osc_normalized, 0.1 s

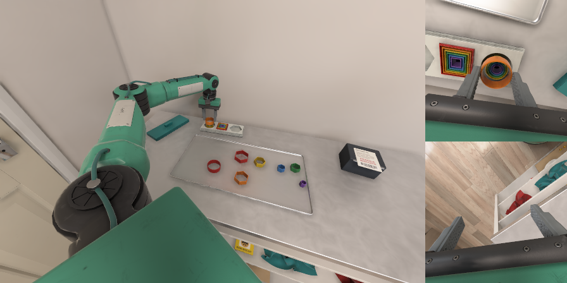R 430 -444 266, 0 0 -100, 0 100 0, 110. L 605 637 68, -1 -1 -100, -55 84 0, 51. Base. Head 48 41. Camera 111 63 552, 51 56 -66, 74 -67 0

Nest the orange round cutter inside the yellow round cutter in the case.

[0.000, 0.000, 0.000, 0.000, 0.000, 0.000, -1.00, 0.000, 0.005, -0.019, 0.000, 0.000, 0.000, 0.14, 0.000, 0.000, 0.000, 0.000, 0.000]
